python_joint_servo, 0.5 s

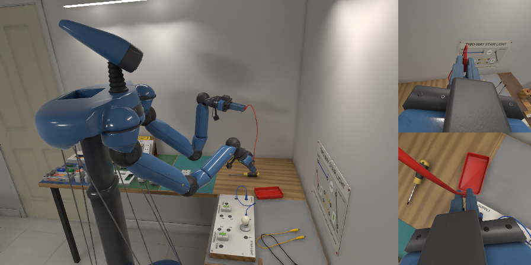R joints -37 38 78 -8 -82 10, 640 168 181, 53 23 -82, 42 -91 2, 10. L joints 16 37 136 42 -94 -8, 588 206 527, 88 -44 -16, -46 -89 -6, 10. Torso joints 676. Base. Camera 332 -1032 888, 2 93 -36, 100 -4 -6
right.servo_j([-0.646, 0.661, 1.369, -0.138, -1.431, 0.183])
right.gripper.move(0.010)
left.servo_j([0.279, 0.648, 2.374, 0.736, -1.645, -0.144])
left.gripper.move(0.010)
torso.move(0.676)
base.move(0.000, 0.000, 0.000)

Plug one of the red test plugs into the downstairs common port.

right.servo_j([-0.623, 0.619, 1.660, -0.251, -1.504, -0.091])
right.gripper.move(0.000)
left.servo_j([0.305, 0.392, 2.325, 0.850, -1.423, -0.365])
left.gripper.move(0.000)
